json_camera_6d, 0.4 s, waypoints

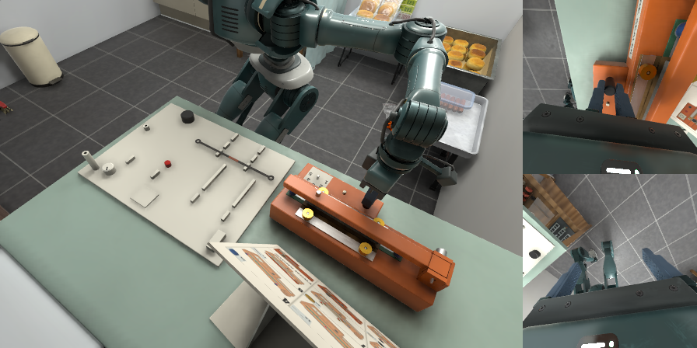R -431 -561 800, -2 62 79, -55 -66 50, 110. L 237 50 587, -3 62 79, -70 55 -46, 19. Base. Camera 561, 2 -62 -79
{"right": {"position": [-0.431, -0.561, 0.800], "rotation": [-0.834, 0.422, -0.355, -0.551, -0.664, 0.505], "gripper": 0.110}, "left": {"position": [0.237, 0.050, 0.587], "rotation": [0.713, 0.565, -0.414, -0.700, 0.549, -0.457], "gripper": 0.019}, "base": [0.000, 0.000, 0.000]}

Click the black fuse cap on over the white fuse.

{"right": {"position": [-0.431, -0.561, 0.800], "rotation": [-0.834, 0.422, -0.355, -0.552, -0.664, 0.505], "gripper": 0.110}, "left": {"position": [0.237, 0.049, 0.586], "rotation": [0.713, 0.565, -0.414, -0.700, 0.549, -0.457], "gripper": 0.030}, "base": [0.000, 0.000, 0.000]}
